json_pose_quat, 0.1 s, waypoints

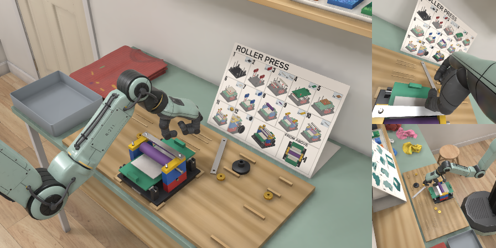R 655 76 151, 3 1 -100, 99 -15 3, 15, tips 22 32 129, 23 80 131, 8 52 89, -13 48 80. Base. Camera 174 -765 965, 40 67 -62, 84 -54 -4
{"arm": {"position": [0.655, 0.076, 0.151], "rotation": [0.005, 0.759, 0.651, 0.014], "gripper": 0.015, "thumb": [0.022, 0.032, 0.129], "index": [0.023, 0.080, 0.131], "middle": [0.008, 0.052, 0.089], "ring": [-0.013, 0.048, 0.080]}, "base": [0.000, 0.000, 0.000]}

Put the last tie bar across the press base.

{"arm": {"position": [0.705, 0.065, 0.118], "rotation": [0.014, 0.854, 0.520, 0.011], "thumb": [0.022, 0.031, 0.129], "middle": [0.008, 0.053, 0.089], "ring": [-0.013, 0.049, 0.079]}}
